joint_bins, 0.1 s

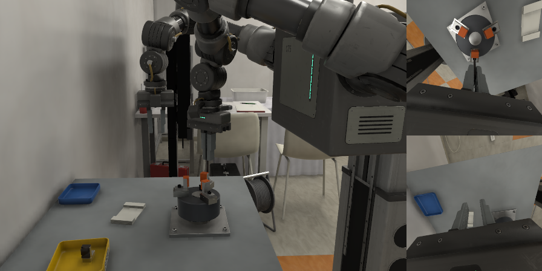R joints 118 43 -121 120 -71 12 -105, 460 -310 202, 0 0 -100, -100 3 0, 26. L joints 118 -21 -110 108 -53 16 -96, 326 -104 173, 0 0 -100, 69 -72 0, 4. Torso joints 724. Base. Camera 460 784 457, -13 -96 -25, -99 13 0

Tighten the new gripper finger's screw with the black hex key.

127 128 128 128 128 127 128 61 126 129 129 129 125 126 86 0 129 128 128 128
